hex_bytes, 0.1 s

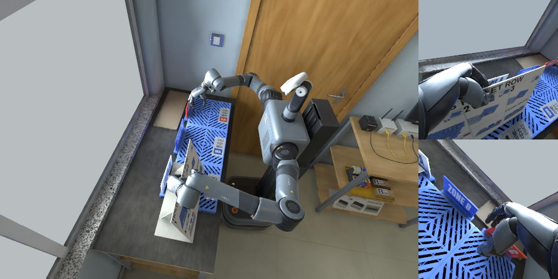R 14 980 1040, 15 99 -3, -99 15 -5, 56, tips 17 10 124, 27 83 125, 6 83 124, -16 83 121. L -44 903 463, 33 75 58, 94 -20 -27, 0, tips 17 -39 123, 24 -53 125, 6 -50 124, -13 -47 121. Base. Camera 1996, 7 79 61, 100 -8 0

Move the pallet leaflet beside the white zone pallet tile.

8008008008008008006988008008008008008008008008008008008007E77A981A800800800FFF800800800800800800800800800800800800800800800
